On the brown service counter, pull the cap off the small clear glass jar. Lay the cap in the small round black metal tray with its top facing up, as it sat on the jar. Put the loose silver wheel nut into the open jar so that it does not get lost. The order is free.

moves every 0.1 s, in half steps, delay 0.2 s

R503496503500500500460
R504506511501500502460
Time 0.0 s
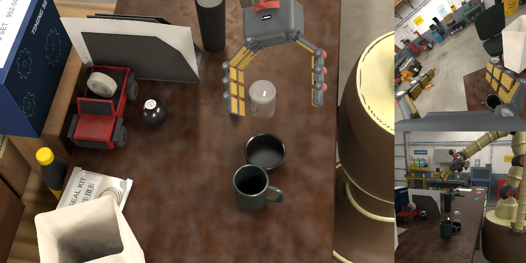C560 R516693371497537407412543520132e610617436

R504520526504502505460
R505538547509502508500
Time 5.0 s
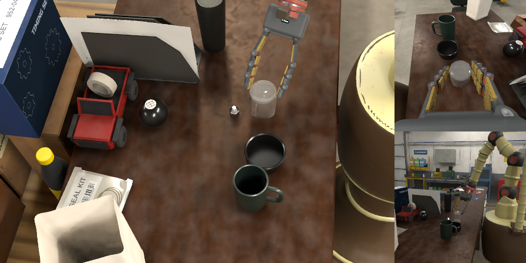C560 R517767435466563430408492538062e582631455

hold
hold
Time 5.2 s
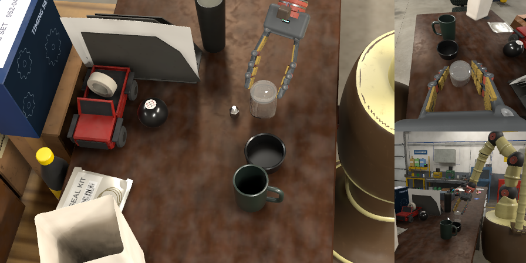C560 R518767435466563430408492538062e582631455

hold
R502500499498500494500
R502504499496500489500
R500506500495500485500
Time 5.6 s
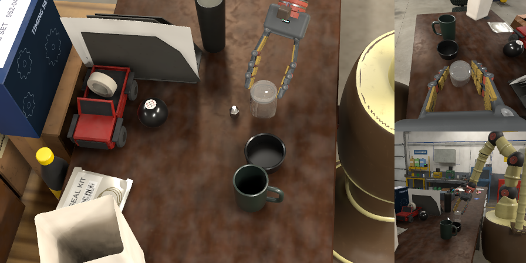C560 R518767435466563430408492538062e582631455

R500506500493500484500
R500504500493500485500
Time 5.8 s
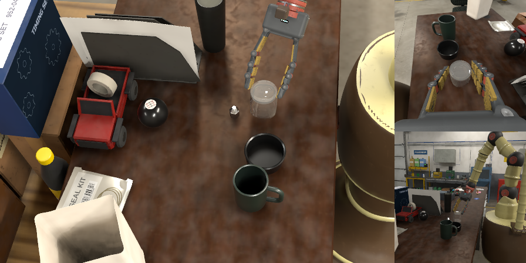C560 R518767435469563429408497538062e580631457

R500502500495500485507
R502500499495500485500
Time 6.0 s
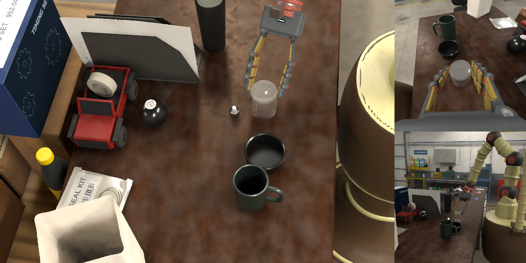C560 R517768435473563427408504538062e577632458

R502498499495500485500
R502498499495500485500
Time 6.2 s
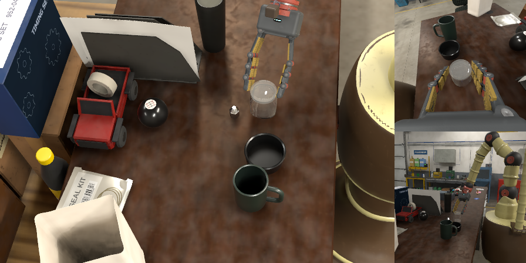C560 R517768435476563426408509538062e575632459

R502500499495500485500
R503496497496500493500
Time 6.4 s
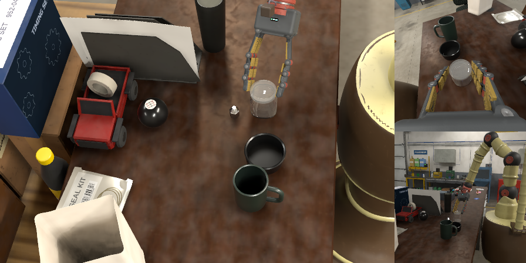C560 R517768435479563425409514538062e574633460

R503490497501500502490
R506482498504500511500
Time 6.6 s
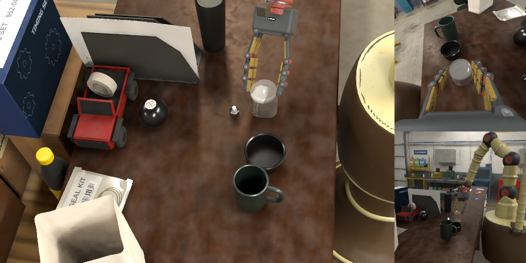C560 R517768435482562424409519538062e573633460

R504478499505500515500
R502484499503500510500
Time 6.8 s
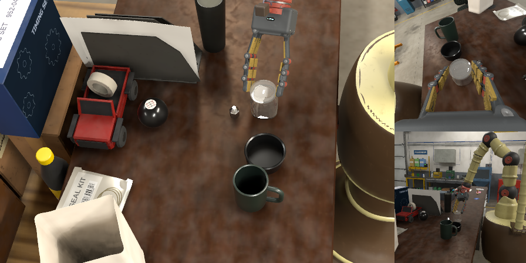C560 R517767435481563425409517538062e575632459

hold
hold
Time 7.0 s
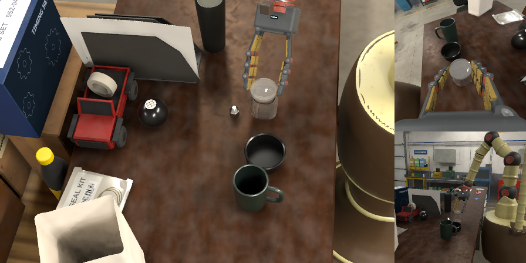C560 R517765435477563426408511538061e577631457

R501498502
hold
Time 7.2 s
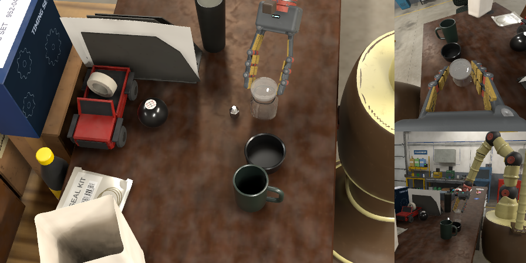C560 R517765435477563426408511538061e577631457

R504496501501500502500
hold
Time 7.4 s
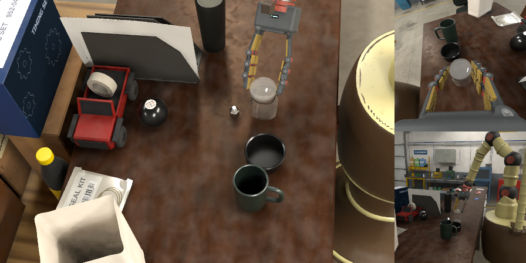C560 R517765435477563426408511538061e577631458

hold
hold
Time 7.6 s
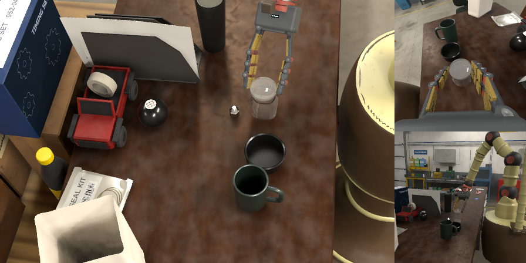C560 R517765435477563426408510538061e578631457

hold
hold
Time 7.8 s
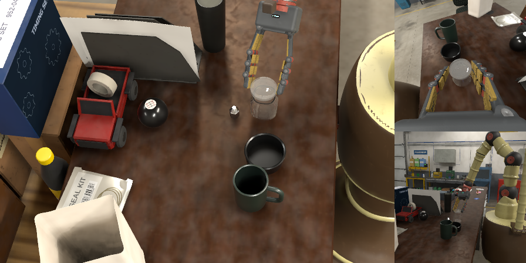C560 R517765435477563426408510538061e578631457

R502496499
hold
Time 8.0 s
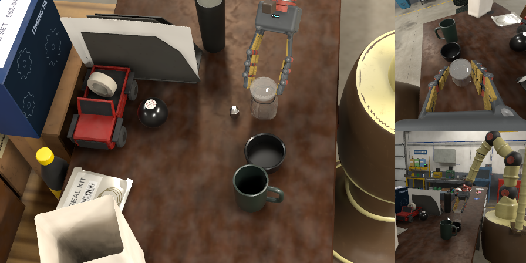C560 R517765435477563426408510538061e577631457

R500496500
R500496500
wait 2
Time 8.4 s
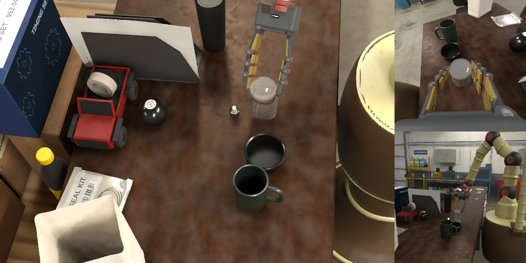C560 R517765435477563426408510538061e577631457

R504476499
R503458497502502499500
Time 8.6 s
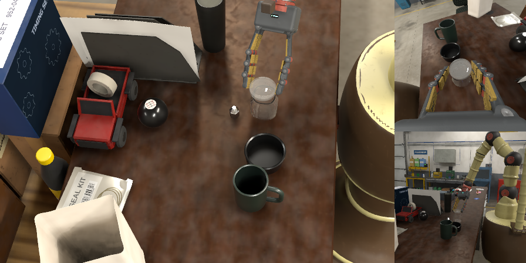C560 R517765435477563426408510538061e577631457

R506452479506506498500
R510464455509508495500
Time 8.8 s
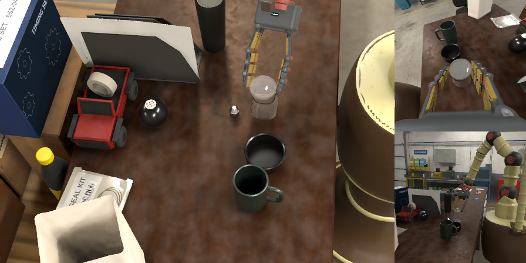C560 R517761435476564427408510539061e581628455

R512496435509510495500
R512528429509510495500
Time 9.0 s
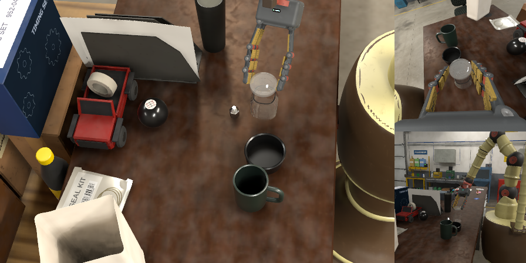C560 R518757430475566430410511542061e588625449

R509536444506506498500
R507524464504504499500
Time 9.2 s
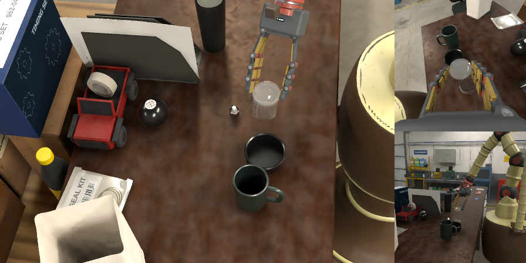C560 R519760422474569433412511546061e590625445

R506510485
hold
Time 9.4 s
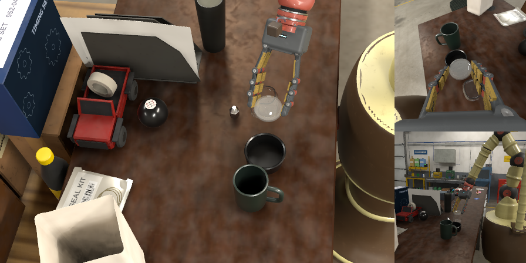C560 R519763418473571434412510547061e590625444

hold
hold
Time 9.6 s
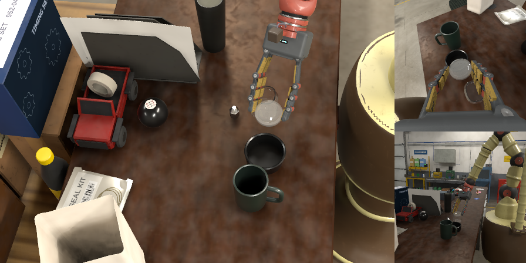C560 R519763417473571435412511547061e590625444

R499500485
R500504468
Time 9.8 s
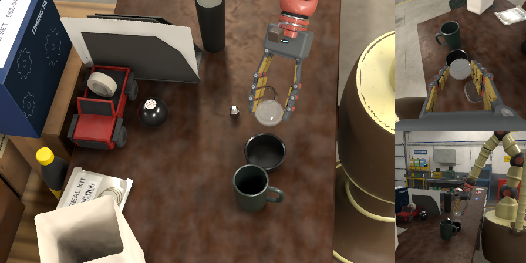C560 R519763417473571435412511547061e590625444

R501510451
R500512443
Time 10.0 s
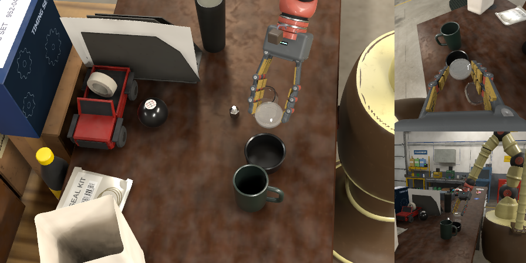C560 R519764414474571435412511547061e589626443

R499514446
R500516454
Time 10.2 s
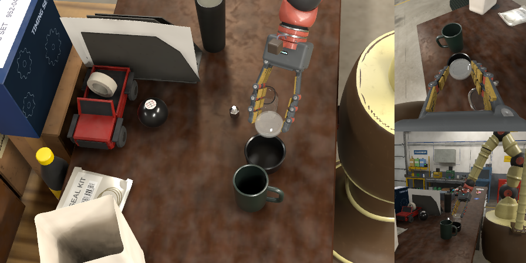C560 R519766407474571435412511547061e589626441

R501518470
R502522487
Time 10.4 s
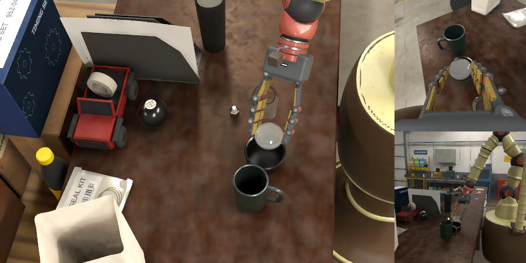C560 R518768402473571435412511547061e587627440

R501522497
R503522501500500500510
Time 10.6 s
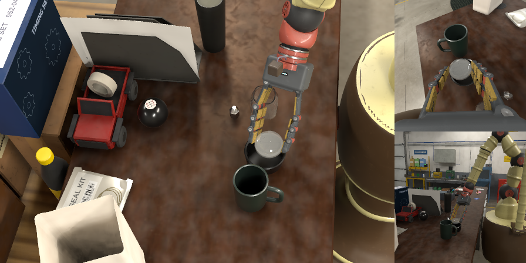C560 R518770400473571435412511547061e585629440

R503512501500500500507
hold
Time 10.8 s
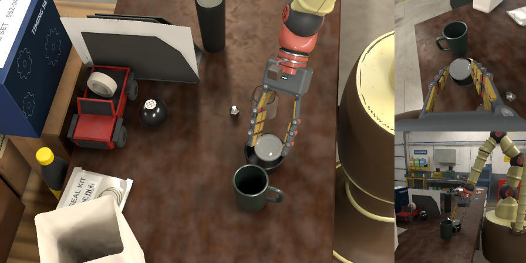C560 R518773400473571434412511547061e582630440

hold
hold
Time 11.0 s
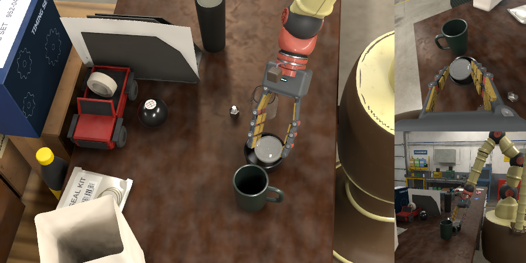C560 R518774400473571434412511547062e582631440

hold
hold
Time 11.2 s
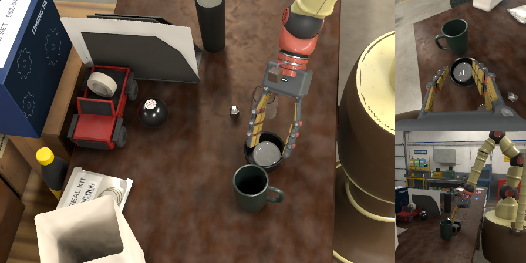C560 R518774400473571434412511547070e582631440

hold
R503478503502502499500
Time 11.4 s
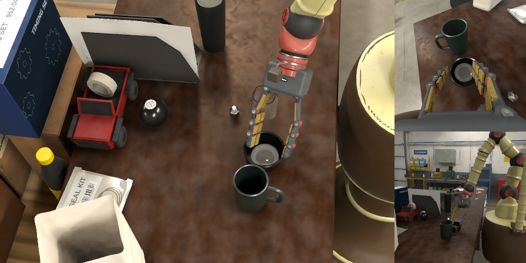C560 R518774400473571434413511547068e582631440

R502460508504504499500
R494446521510508497500
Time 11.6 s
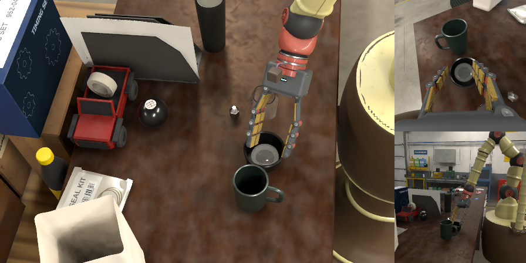C560 R518773400473571435413511548068e583630440

R483444537515512495470
R472460549520518491500
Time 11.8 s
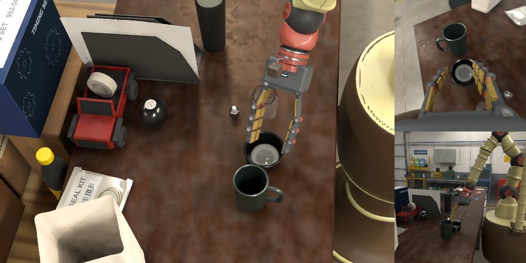C560 R517767402472573438414510550068e589626439

R467482555523520488500
R461494561523522488500
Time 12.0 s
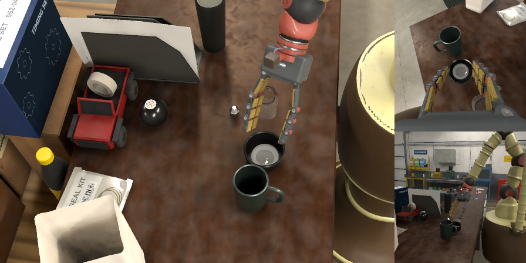C560 R515762407471578445418509557068e595623438

R457496567526522489500
R456496571526522489500
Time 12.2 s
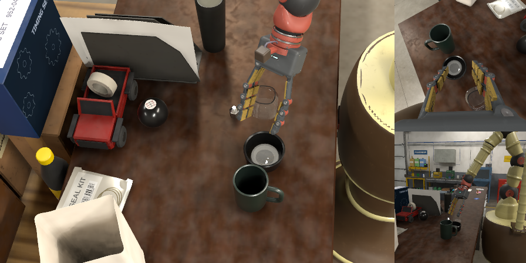C560 R511762413471584454423507563059e594621438

R457498569523520493500
R467500555517514494500
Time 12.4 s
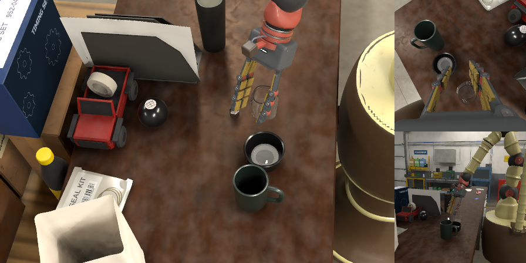C560 R506762420471589465428504570042e592619438

R479498538511510496500
R490496520508506498500
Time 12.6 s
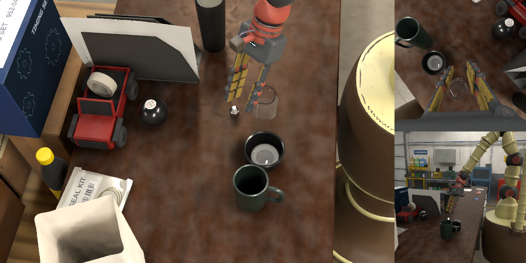C560 R502762426472592472432502574038e589619439

hold
hold
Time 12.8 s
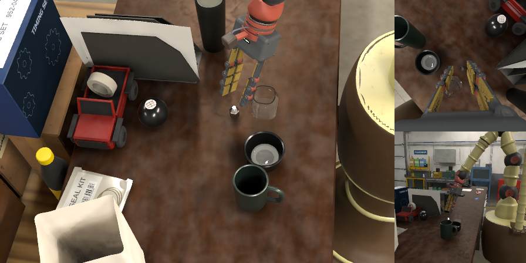C560 R500762429472593475434501575038e589619439

hold
hold
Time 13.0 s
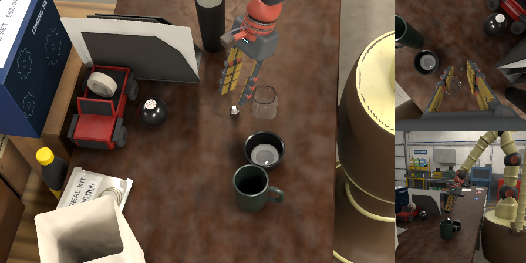C560 R500762428472593475434500576038e589619439

hold
R503498503
R503498503
R503498503
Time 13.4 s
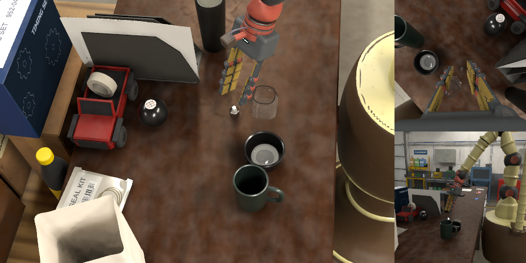C560 R501762429472593476434500575038e588619439

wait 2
R501514502
R499530503
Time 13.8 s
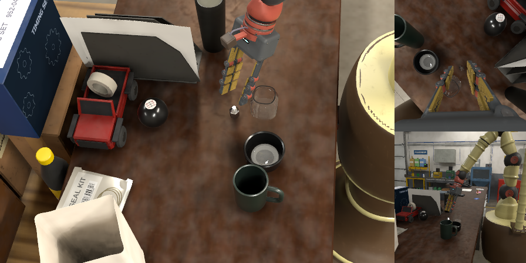C560 R501762429472593476434500575038e588619439

R496544501
R496546501
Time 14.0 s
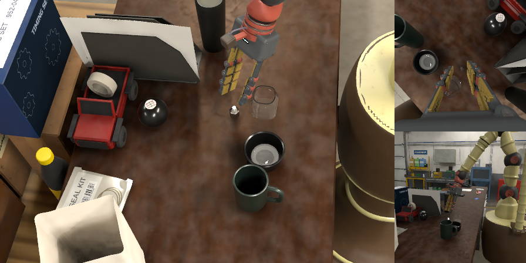C560 R500765429472593475434500575038e585620439

R498544501
R501536502
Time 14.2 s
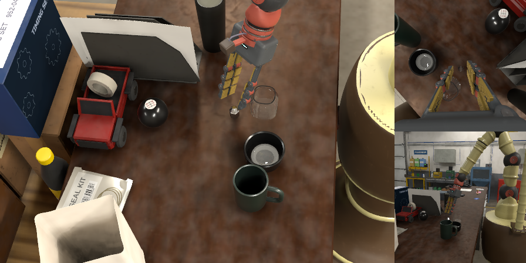C560 R500770429472593475434500575038e580622439

R503530503
R503524503
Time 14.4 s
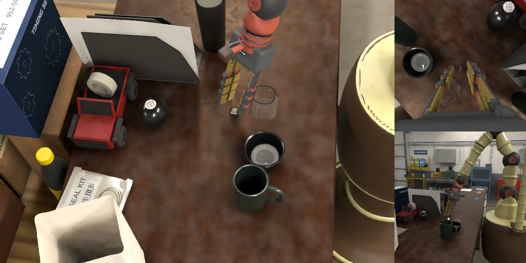C560 R499775428472593475434501575038e576624440

R504512501
R503502501
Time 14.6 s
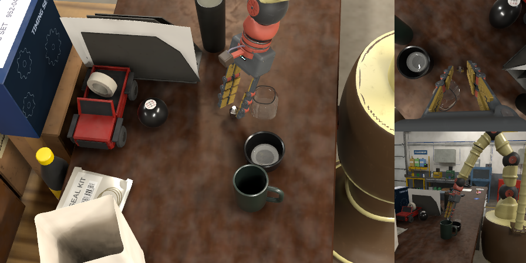C560 R499778429472593475434500575038e574626440

hold
R503498503500500500475
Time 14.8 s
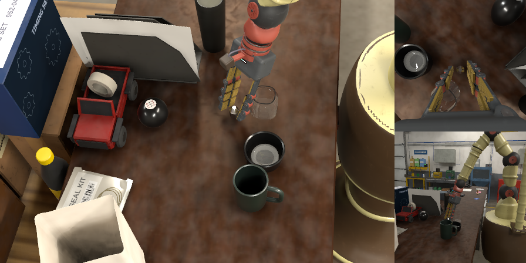C560 R499779429472593475434500575038e574626440

hold
R503496501
hold
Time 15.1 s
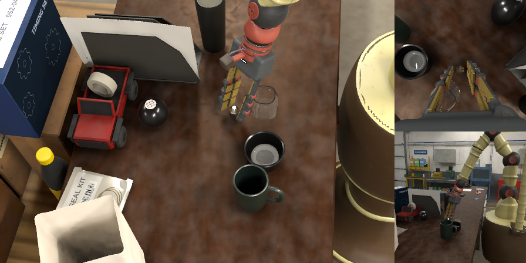C560 R499780429472593475434500575038e574626440

hold
hold
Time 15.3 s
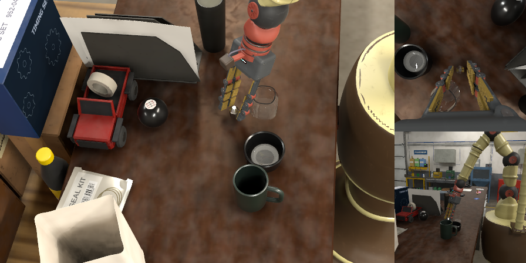C560 R499779429472593475434500575032e574626440

hold
hold
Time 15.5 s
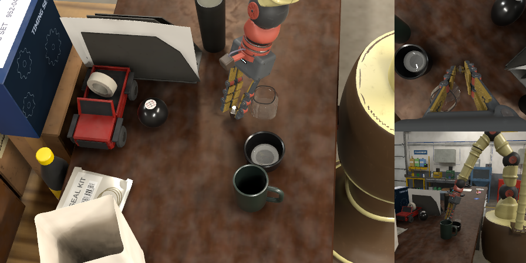C560 R499779429472593475434500575021e574626440

hold
hold
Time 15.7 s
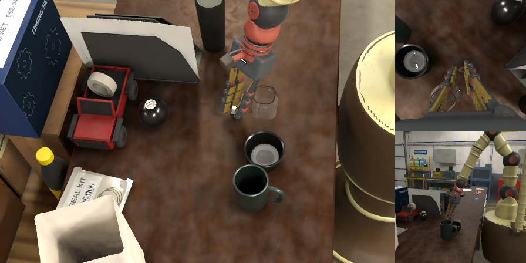C560 R499779429472593475434500575021e574626440

R503480501500500500490
R503460501
R501436502
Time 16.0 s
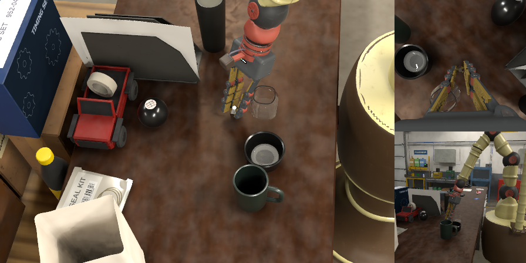C560 R499779429472593475434500575021e575625440

R504422501
R518414503
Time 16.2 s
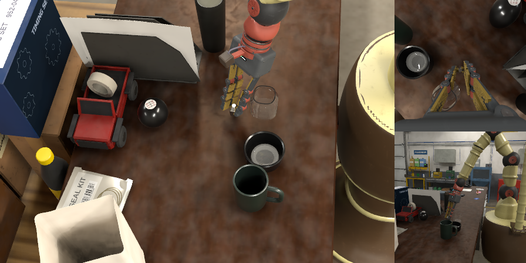C560 R499774429472593476434500576020e579622439

R535418503
R556446505
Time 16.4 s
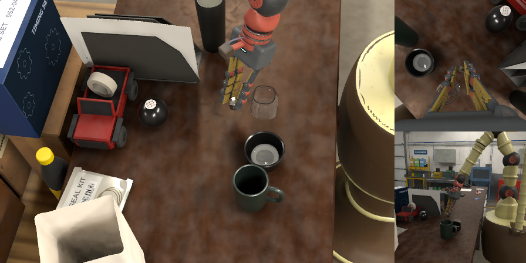C560 R500765429472593476434500576020e588619439

R570478507e572496494
R559498506
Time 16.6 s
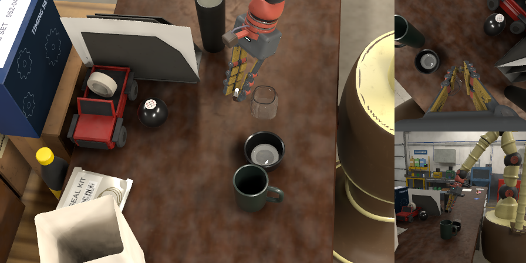C560 R504757429472593476434500576020e598617438

R539502504
R518500503
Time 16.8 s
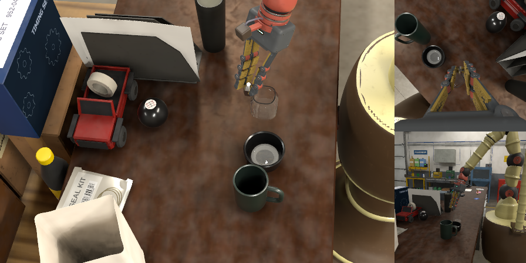C560 R512756429472593476435500576020e604617437

R505498503500500500500
hold
